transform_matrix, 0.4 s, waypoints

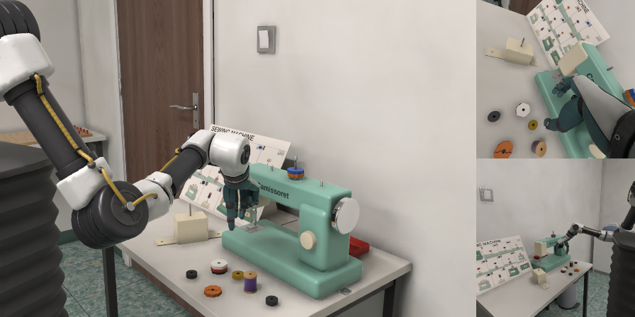R 473 -341 142, 0 0 -100, 95 30 0, 58, tips 15 10 124, 24 83 126, 7 84 126, -10 40 66, -21 39 59. Base. Camera -429 -879 559, 84 49 -24, 51 -86 1
matrix: -0.298 0.955 -0.002 0.473 0.955 0.298 0.001 -0.341 0.002 -0.002 -1.000 0.142; gripper: 0.058; thumb: 0.015 0.010 0.124; index: 0.024 0.083 0.126; middle: 0.007 0.084 0.126; ring: -0.010 0.040 0.066; little: -0.021 0.039 0.059
base: 0.000 0.000 0.000

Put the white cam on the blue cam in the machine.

matrix: -0.483 0.875 0.001 0.452 0.875 0.483 0.001 -0.308 0.001 0.001 -1.000 0.047; gripper: 0.059; thumb: 0.015 0.010 0.125; index: 0.024 0.084 0.126; middle: 0.007 0.083 0.125
